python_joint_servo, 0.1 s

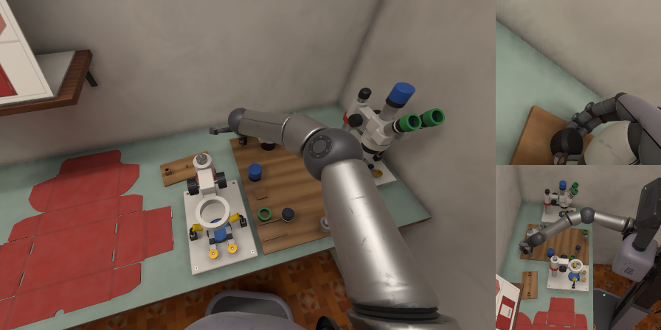R joints 99 -5 46 53 -93 -44 74, 648 68 24, 0 0 -100, 100 -6 0, 23, tips 13 20 104, 20 55 105, 5 56 105, -9 34 50. Torso joints 725. Base. Camera 124 6 588, 59 5 -81, 8 -100 0
arm.servo_j([1.727, -0.091, 0.810, 0.932, -1.631, -0.770, 1.297])
arm.gripper.move(0.023)
arm.move_thumb(0.013, 0.020, 0.104)
arm.move_index(0.020, 0.055, 0.105)
arm.move_middle(0.005, 0.056, 0.105)
arm.move_ring(-0.009, 0.034, 0.050)
torso.move(0.725)
base.move(0.000, 0.000, 0.000)

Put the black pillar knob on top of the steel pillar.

arm.servo_j([1.754, -0.075, 0.823, 0.957, -1.617, -0.769, 1.264])
arm.gripper.move(0.008)
arm.move_thumb(0.014, 0.032, 0.101)
arm.move_index(0.019, 0.047, 0.103)
arm.move_middle(0.005, 0.051, 0.103)
arm.move_ring(-0.009, 0.035, 0.048)
